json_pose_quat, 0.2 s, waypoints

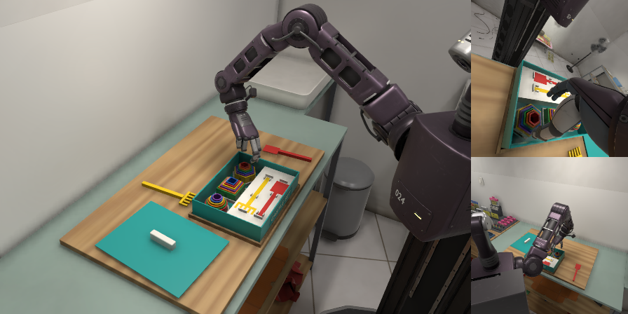R 350 -390 119, 1 -1 -100, -25 97 -1, 63, tips 13 2 105, 20 77 106, 5 77 105, -8 35 52, -18 33 47. Base. Camera 675 499 773, -25 -77 -58, -96 28 5
{"arm": {"position": [0.350, -0.390, 0.119], "rotation": [0.003, -0.128, 0.992, -0.005], "gripper": 0.063, "thumb": [0.013, 0.002, 0.105], "index": [0.020, 0.077, 0.106], "middle": [0.005, 0.077, 0.105], "ring": [-0.008, 0.035, 0.052], "little": [-0.018, 0.033, 0.047]}, "base": [0.000, 0.000, 0.000]}

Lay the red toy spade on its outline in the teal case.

{"arm": {"position": [0.350, -0.390, 0.120], "rotation": [0.002, -0.128, 0.992, -0.004], "gripper": 0.062, "index": [0.020, 0.076, 0.106], "middle": [0.005, 0.078, 0.105], "ring": [-0.008, 0.035, 0.055], "little": [-0.017, 0.032, 0.049]}}
